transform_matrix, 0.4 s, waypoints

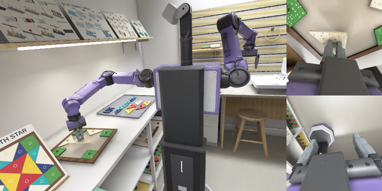R 475 -345 323, 0 0 -100, 0 -100 0, 94. L -271 562 77, 0 -1 -100, 84 -54 1, 13. Base. Camera -834 -142 564, 86 41 -32, 40 -91 -11
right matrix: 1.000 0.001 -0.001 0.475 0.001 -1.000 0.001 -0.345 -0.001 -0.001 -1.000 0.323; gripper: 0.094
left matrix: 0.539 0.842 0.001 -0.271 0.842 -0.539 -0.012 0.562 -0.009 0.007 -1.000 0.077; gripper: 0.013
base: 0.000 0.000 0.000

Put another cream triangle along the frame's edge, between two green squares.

right matrix: 1.000 0.001 0.001 0.474 0.001 -1.000 0.000 -0.346 0.001 0.000 -1.000 0.323
left matrix: 0.665 0.747 0.001 -0.342 0.747 -0.665 -0.004 0.573 -0.002 0.004 -1.000 0.059; gripper: 0.000
